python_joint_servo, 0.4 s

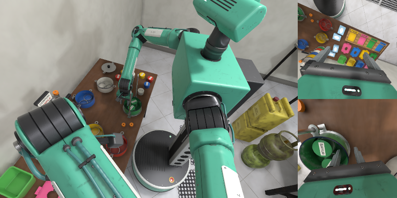R joints 65 42 -114 111 -126 61 3, 404 -183 800, 0 1 -100, 98 -18 -1, 43. L joints 152 73 -129 119 113 -101 42, 427 404 1313, 1 1 -100, 0 100 1, 110. Torso joints 775. Base. Camera 303 505 1747, -7 -62 -78, -99 -6 13
right.servo_j([1.127, 0.728, -1.988, 1.939, -2.204, 1.072, 0.060])
right.gripper.move(0.043)
left.servo_j([2.658, 1.282, -2.256, 2.077, 1.973, -1.769, 0.733])
left.gripper.move(0.110)
torso.move(0.775)
base.move(0.000, 0.000, 0.000)

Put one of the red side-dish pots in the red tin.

right.servo_j([1.231, 0.820, -1.946, 2.075, -2.109, 1.160, 0.021])
right.gripper.move(0.064)
